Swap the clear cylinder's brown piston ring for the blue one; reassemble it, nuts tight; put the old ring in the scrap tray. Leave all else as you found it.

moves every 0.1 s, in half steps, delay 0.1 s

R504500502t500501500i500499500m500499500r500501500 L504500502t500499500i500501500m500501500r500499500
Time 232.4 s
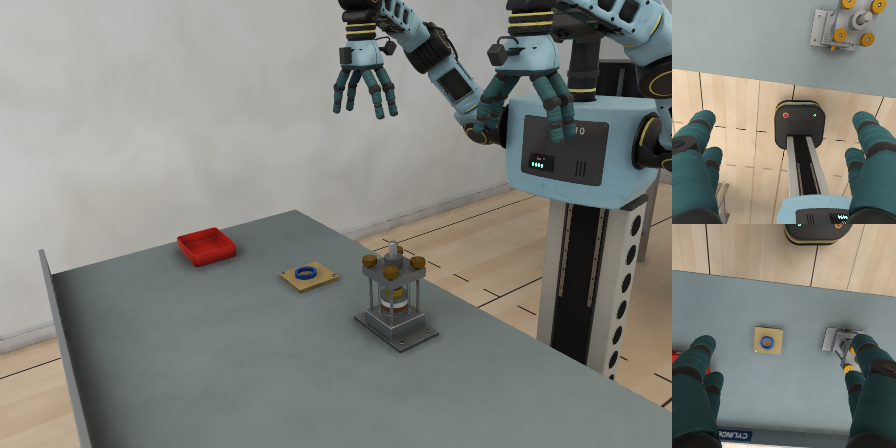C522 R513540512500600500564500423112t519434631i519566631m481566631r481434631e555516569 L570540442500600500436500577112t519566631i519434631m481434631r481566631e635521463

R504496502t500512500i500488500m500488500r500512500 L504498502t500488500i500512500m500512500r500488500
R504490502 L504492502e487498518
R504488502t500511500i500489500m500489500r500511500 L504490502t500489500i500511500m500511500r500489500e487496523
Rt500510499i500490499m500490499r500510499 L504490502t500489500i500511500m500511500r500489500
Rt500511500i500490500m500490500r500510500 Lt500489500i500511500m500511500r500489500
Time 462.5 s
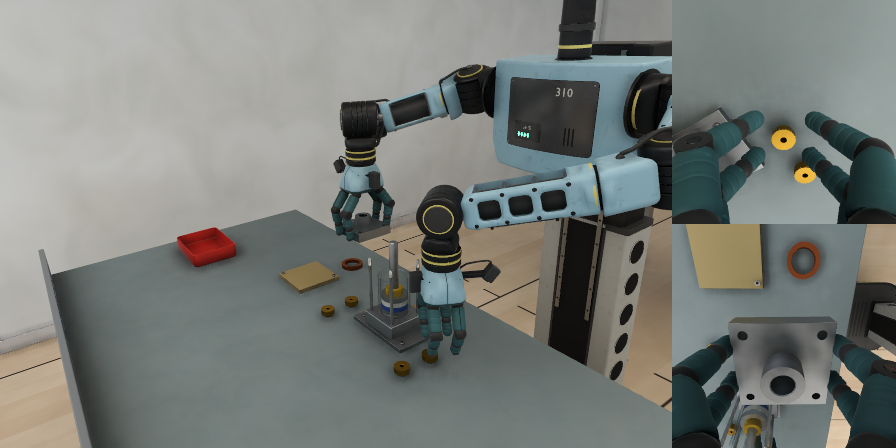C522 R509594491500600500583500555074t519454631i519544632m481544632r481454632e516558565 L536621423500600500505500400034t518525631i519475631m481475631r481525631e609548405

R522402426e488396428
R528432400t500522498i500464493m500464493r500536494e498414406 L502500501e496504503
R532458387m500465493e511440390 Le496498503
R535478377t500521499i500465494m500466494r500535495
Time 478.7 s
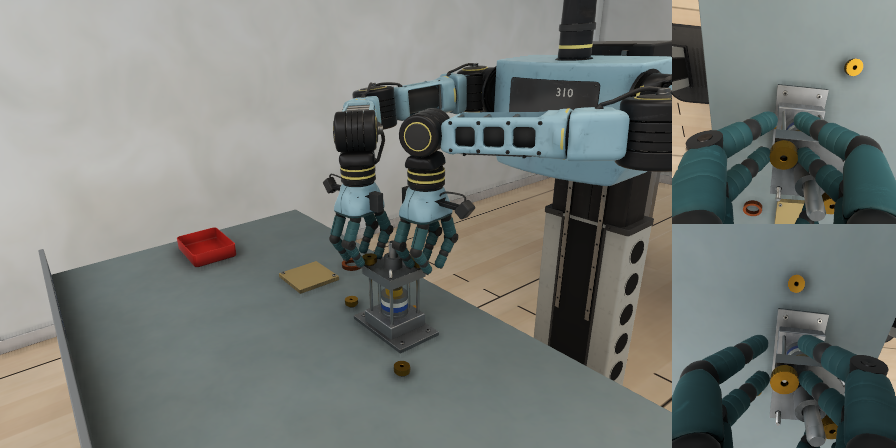C522 R506595455501600500570500572025t519479631i519520631m481522631r481478631e521543530 L534595444500600499428500431017t518518630i519485630m481480631r481520631e602537410

R495500478497346501500r500501500 L508500524502358501500
R501498479497346501500 L506498525500358500500
R506498478497346501500 L502498523500356500500
R512498479499346502500 L496498522500356500500
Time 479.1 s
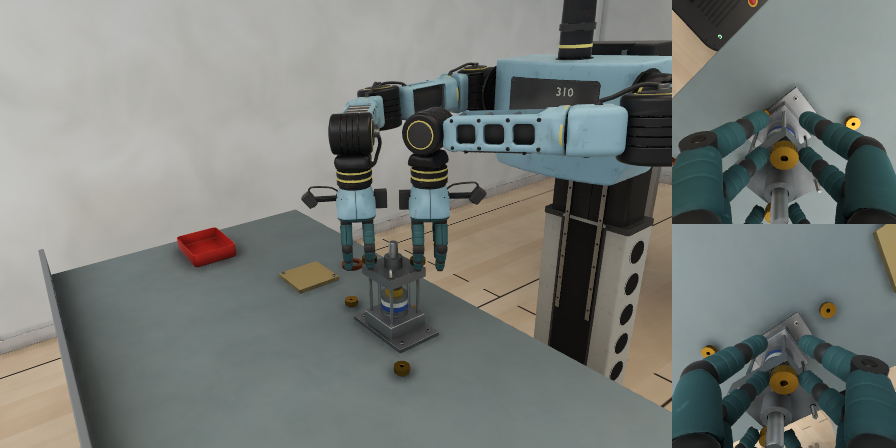C522 R505596451501600500491500600025t519479631i519520631m481521631r481479631e523542526 L535595447500600500499500400025t518520631i519479631m481479631r481521631e602535410

R511498487500398500500t500505500i500496500m500495500r500505500 L498500514500404500500t500495500i500505500m500504500r500496500
R502498501500492500500 L501500503500492500500
R496500513500576500500t500503500i500498500m500498500r500502500 L507500490500570500500r500496500
R494500522500626500500t500502499i500496499m500495498r500505498 L506498483500618500500t500499500i500501500m500501500r500499500
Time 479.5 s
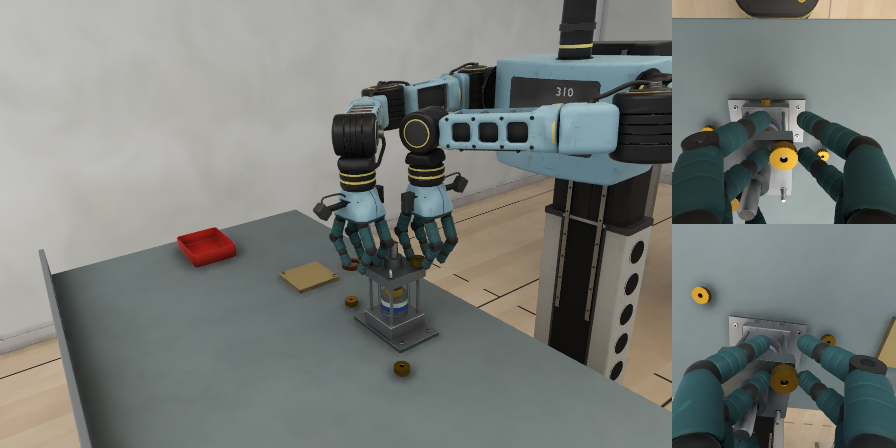C522 R506595448500600500436500577020t519482631i519518631m481519631r481481631e525542523 L535595449500600500552499415019t518517631i519482631m481480631r481519631e601535411

R497500525500646500500t500504498i500492497m500490496r500510496 L505498480500636500500t500497498i500505498m500506498r500494498
R500498527500652500500t500506497i500489496m500487495r500513495 L501498479500642500500t500494497i500509496m500511496r500489496
R506498525500654500500 L496500480500642500500t500493497i500511495m500513495r500487495
R510498525500654500500i500495498e489514523 L491498482500644500500i500508497
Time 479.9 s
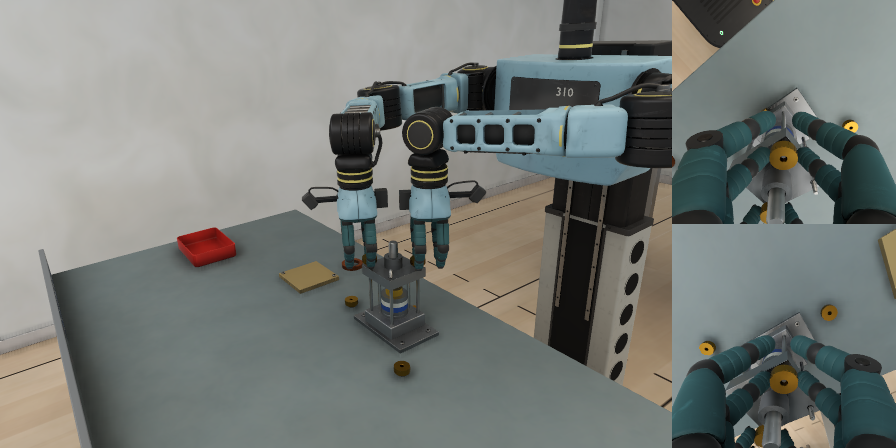C522 R505596452500600500507500600009t519486629i519512629m481518631r481482631e522542527 L535595446500600500485500401010t518513630i519487630m481481631r481518631e602536410

R516498523500654500500 L487498485500644500500m500512496
R520498518501654498500 L485498486500644500500i500501500
R515498511501604498500t500499500i500501500m500489496r500511496 L490498493t500501501i500499501m500511497r500490497
R503498504501514498500t500495502i500506502m500495498r500505498 L502498501499512502500t500505501i500493502m500505498r500495498
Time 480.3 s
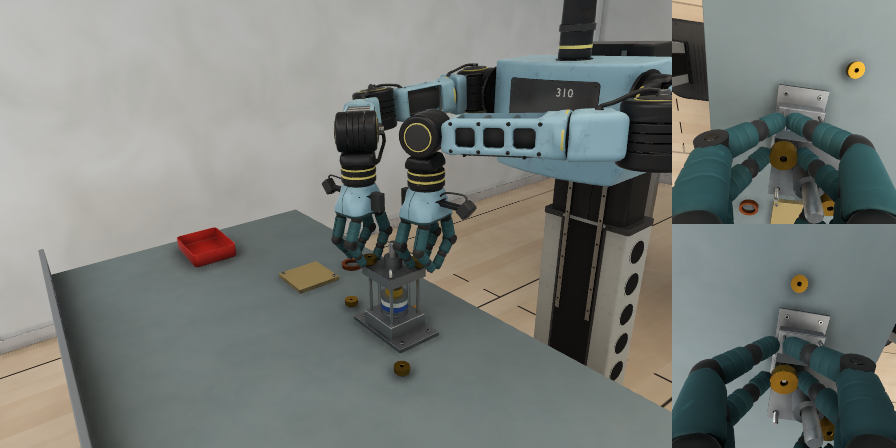C522 R507596455500600499581501559002t519489628i519507627m481518631r481482631e520544531 L533595443500600500418500443000t518509628i519494627m481482630r481518631e602537410

R493498497502430501500t500492503i500512504m500501500r500499500 L512498508499436502500t500510503i500488504m500499500r500501500
R487498489500382500500t500491503i500513504m500503501r500497501 L516498512499390502500t500511502i500486503m500497500r500503500e504490497
R489498486500362500500 L516498517500372500500i500490503m500497501
R491498482500356500500m500502500r500497500 L513500519500366500500i500494501r500502500
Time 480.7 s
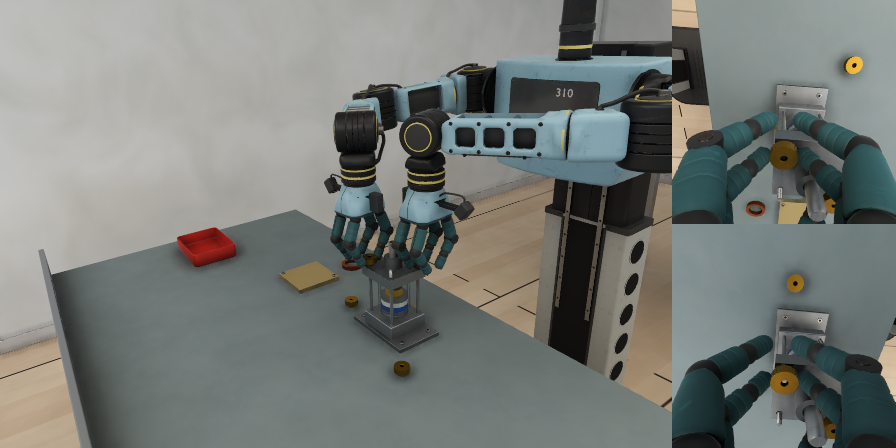C522 R507596455500600500572500570018t519482631i519516630m481520631r481481631e521544530 L534595444500600500425500433016t518517630i519485630m481480631r481520631e602537410

R496498480499354502500 L509500522500366500500
R499498479497354501500r500499500 L507500523500364500500
R503498479497354501500r500501500 L503498521500364500500
R508498479497354501500r500501500 L499498521500364500500m500501500
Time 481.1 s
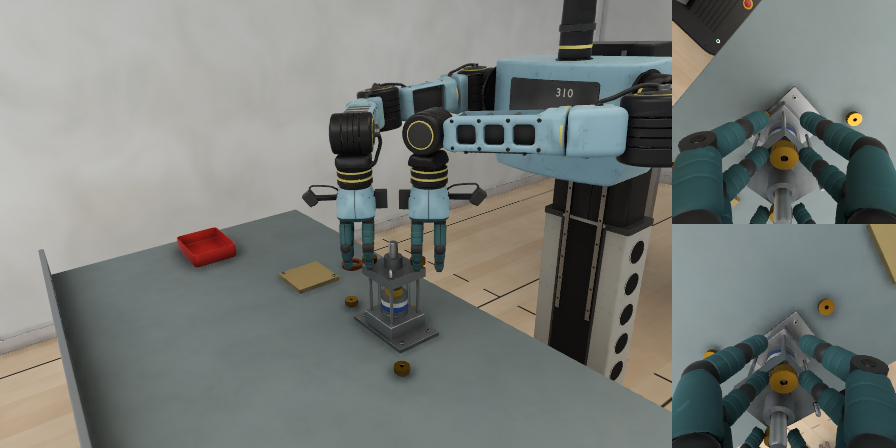C522 R505596451501600500498500600025t519479631i519520631m481521631r481478631e523543526 L535595447500600499492499400026t518521631i519479631m481478631r481521631e602536410

R510498483499380502500t500505500i500495500m500495500r500505500 L496498518500388500500t500496500i500505500m500506499r500496500
R509500491500426500500r500505500
R505500498r500505500 Lt500496500m500505500r500496500
Rt500501499i500498499m500497499r500503499 Lt501500500i500501500m500502500r500499500
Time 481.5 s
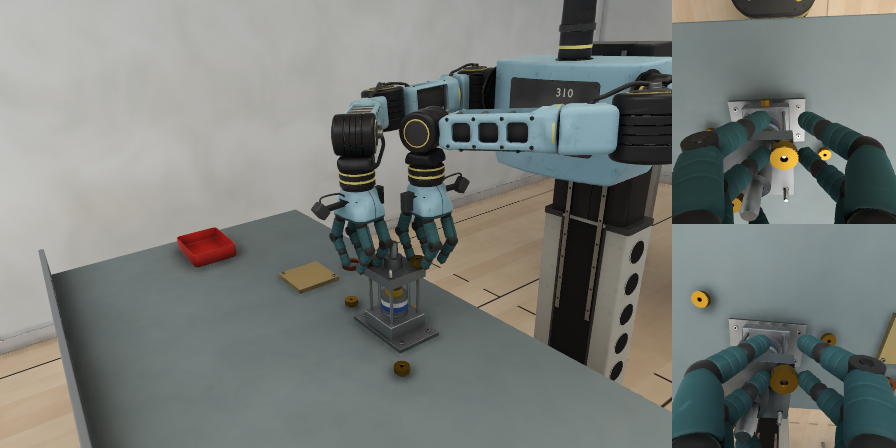C522 R506595448500600500435500576020t519482631i519518631m481519631r481481631e525542523 L534595450500600499553499415020t518518631i519482631m481481631r481520631e600535412

Rt500504498i500494497m500493497r500508497 Lt500498499i500505498m500507498r500494498
Rt500501500i500499500m500497500r500504499 Lt500495498i500509496m500512495r500489496
Ri500501501m500496500 Lt500493498i500511496m500513495r500487496
Rr500504500 Lt500495498i500508497r500488496
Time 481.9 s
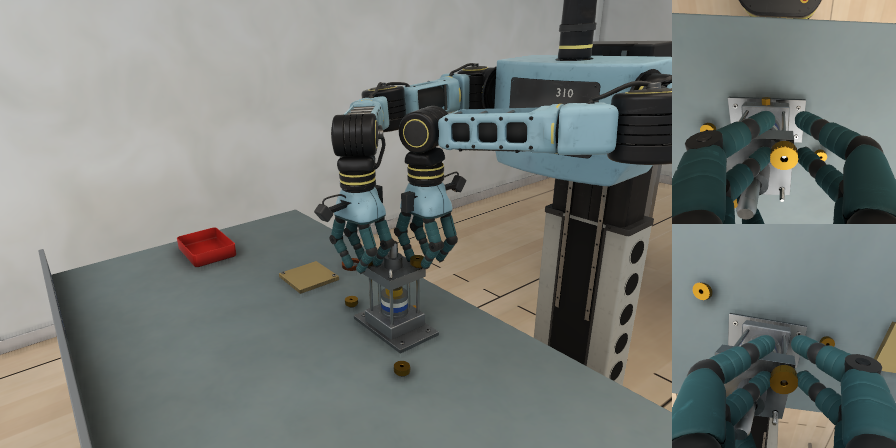C522 R506596448501600500431500573012t519486630i519513630m481518631r481482631e525542523 L534595450500600499557499418013t518516630i519486630m481482631r481519631e600535412

R501498503499508502500m500495500r500505500 L504498500500508500500
R498498508499546502500m500495499r500506499 L505498494500542500500
R495500515500590500500 L508498488500582500500
R495500520500622500500m500494498r500507498 L508498484500612500500
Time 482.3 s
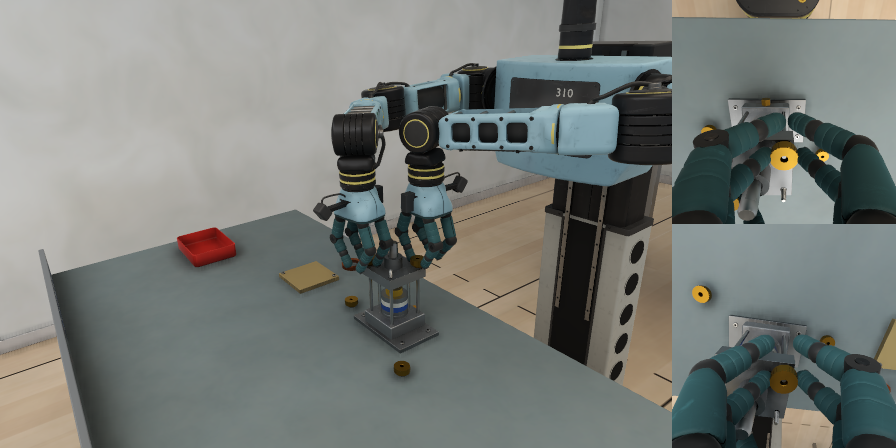C522 R506595448500600500437500577015t519485631i519516631m481518632r481481632e525542523 L535595449500600500551499414001t518511628i519494627m481483631r481518631e601536411

R498500523500636500500 L505498480500626500500
R501500525500642500500r500508498 L501498480500632500500
R506500525500644500500m500493498 L496498480500634500500
R509500522500644500500r500509497 L493498481500634500500
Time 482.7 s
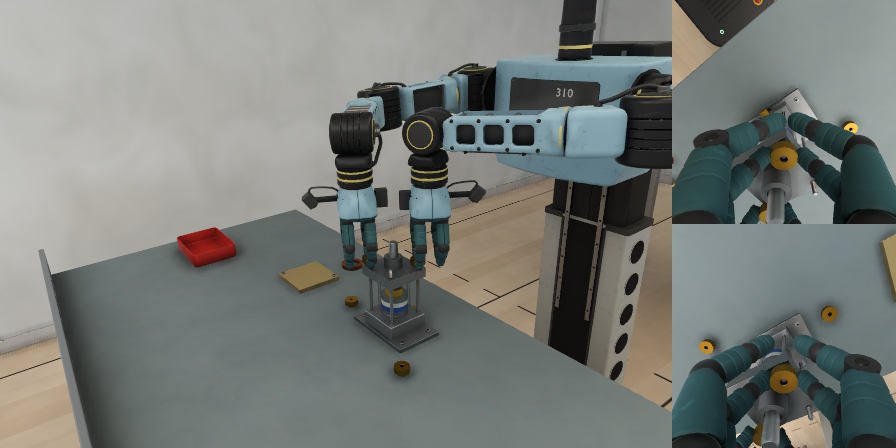C522 R505595452500600500504500600015t519485631i519516631m481518632r481482632e522543527 L535595446500600500487500401000t518511628i519494627m481482631r481518631e602536410

R514500522503644499500 L490498484500634500500
R518500518501644498500m500492498r500509497 L486498487500634500500
R517500515501630498500t500494500i500505500m500497498r500504497 L486498491500620500500i500499500
R508500506500552500500m500498498 L495498497499548502500t500503501i500496501m500509497r500492497
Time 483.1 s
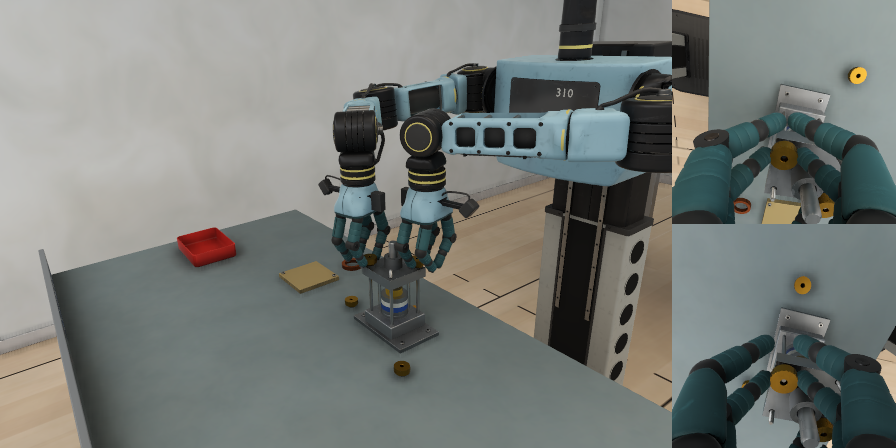C522 R507595455500600500575500566015t519485631i519516631m481518632r481482632e520544531 L533595443500600500422500437000t518511628i519494627m481482631r481518631e602537410

R496500498500462500500m500498497r500503497 L506498505499464502500t500507502i500490503m500502499r500498499e500494500
R489498490500392500500m500498498r500503498 L515498511499400502500t500510503i500486504m500497500r500503500e504490497
R487498485500362500500m500498498r500502498 L517498515500370500500m500497500
R491498482500350500500m500499499r500502499 L515500520500360500500m500497500r500503500
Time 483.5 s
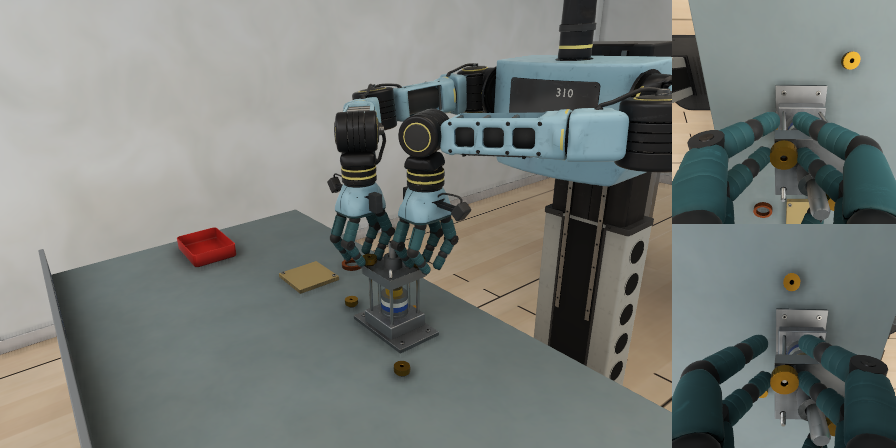C522 R507596455501600500577500564025t519479631i519520631m481519630r481482630e520544531 L533595443500600500421500439014t518517630i519487629m481481631r481519631e602537410

R494498480499348502500r500501499 L512500521500358500500
R499498479499346502500r500501500 L508500524500356500500
R504498478497346501500m500499500r500501500 L504498524500356500500r500500501
R510498480497346501500r500501500 L498498523500356500500m500501500r500499500
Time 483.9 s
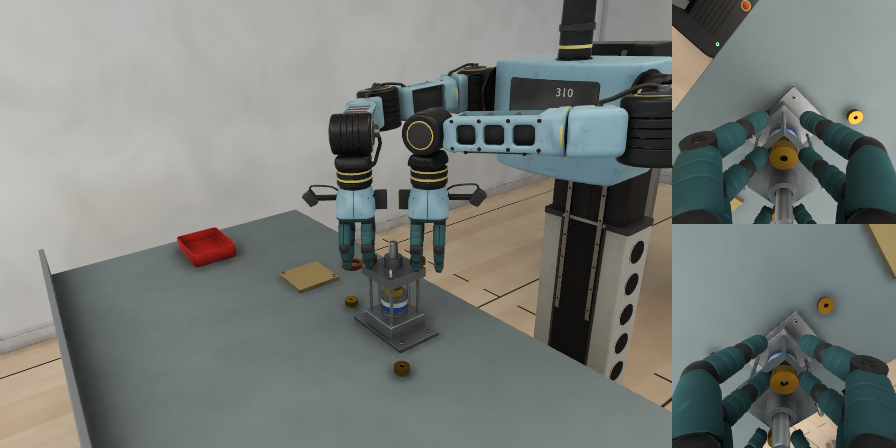C522 R505596451501600500502500600026t519479631i519521631m481520630r481481630e523543526 L535595446500600499489499401025t518521631i519480631m481478631r481522631e602536410

R512498484497362501500t500505500i500495500m500502501r500499501 L495498520500372500500t500495500i500504500m500505500r500496500
R505498494500442500500r500498501 L498500508500448500500r500495500
R499498506500536500500t500503500i500498500r500499501 L504500495500534500500i500504500m500505500r500495500
R494498517500606500500t500503499i500495498m500494499r500506499 L507500486502598501500t500499499i500503499m500504499r500497499
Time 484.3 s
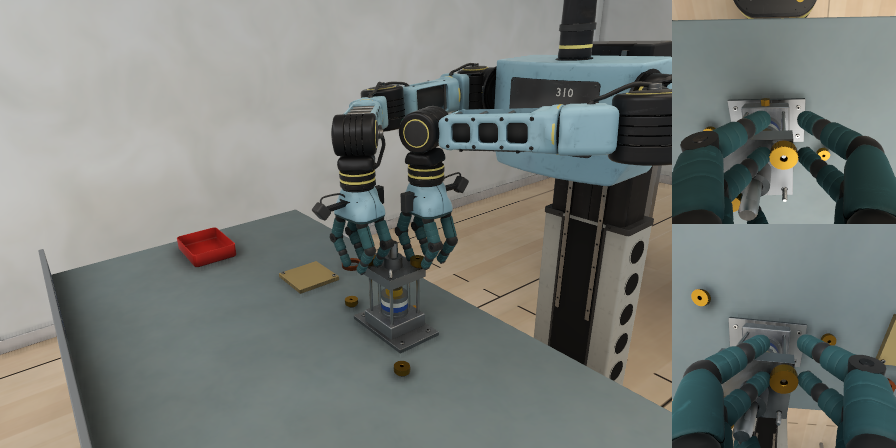C522 R506596448500600500435500576020t519482631i519518631m481521631r481479631e524542523 L534595449501600499554499416019t518518631i519482631m481481631r481519631e600536412

R495498524500638500500t500506498i500490496m500488497r500512497 L507498481502628501500t500497498i500507498m500508497r500492497
R499500526500648500500t500501500i500499500m500496500r500502500 L503498479500640500500t500494497i500511496m500513495r500488495
R503500526500652500500t500501500i500498500m500498499r500503499 L499498479500642500500m500513495
R508498526502654501500t500502499i500496499m500494498r500508497 L493498481500644500500i500506497r500488496
